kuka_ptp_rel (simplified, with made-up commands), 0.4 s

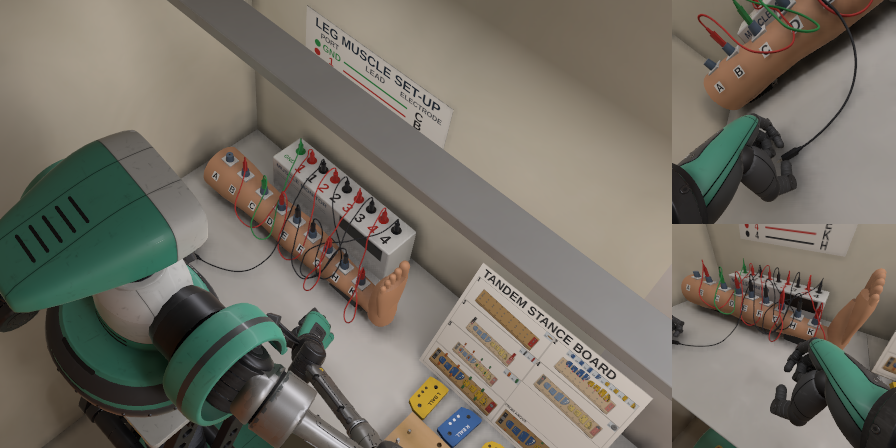R joints 40 70 -95 133 -5 -34 107, 276 -79 937, -7 50 -86, 99 14 1, 11, tips 18 28 106, 17 65 108, 7 43 74, -10 40 66, -21 39 59. L joints -40 13 6 120 2 -45 18, 275 296 827, 0 1 -100, -98 -20 0, 11, tips 17 -29 107, 18 -65 108, 6 -43 74, -10 -40 66, -22 -39 59. Torso joints 417. Base. Camera -264 -632 2420, 44 38 -81, 71 -70 6

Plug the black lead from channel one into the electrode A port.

R: PTP_REL {A1 -0.04, A2 0.06, A3 0.01, A4 0.02, A5 -0.07, A6 0.06, A7 0.04}
L: PTP_REL {A1 0.32, A2 -0.57, A3 -0.16, A4 -0.96, A5 -0.71, A6 0.53, A7 0.18}
L: GRIP(2.2)
L: SET_thumb({thumb_x -1.0, thumb_y -3.0, thumb_z 0.0})
L: SET_index({index_x 1.2, index_y 6.0, index_z 0.1})
